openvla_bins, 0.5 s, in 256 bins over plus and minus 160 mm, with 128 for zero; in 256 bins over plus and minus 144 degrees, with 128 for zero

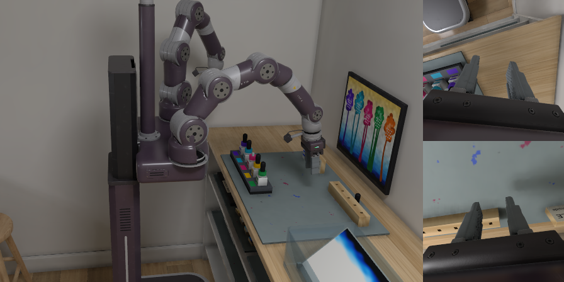R 373 99 1792, 10 90 42, -20 -40 89, 40. L 11 -170 2146, -4 92 40, 28 -37 88, 46. Base. Camera 898, 4 -92 -40

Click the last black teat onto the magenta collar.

218 166 105 129 130 124 110 128 128 128 128 128 128 126 128 128 128
